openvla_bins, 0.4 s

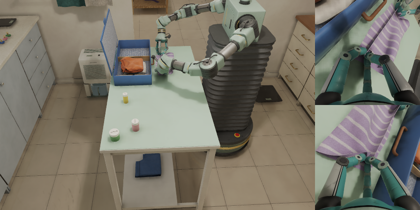R 27 -397 1942, -3 100 2, -98 -3 -18, 8, tips 0 -14 146, -2 1 146, -17 10 145. L 28 -244 1770, -9 8 99, 23 -97 10, 3, tips 0 -2 145, 13 -3 147, -12 -7 143. Base. Camera 1855, -1 -75 -66

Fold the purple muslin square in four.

128 128 128 128 128 128 60 128 117 130 147 140 131 121 131 131 127 128 128 128 128 128 48 128 146 130 140 121 131 123 125 130 128 128 128
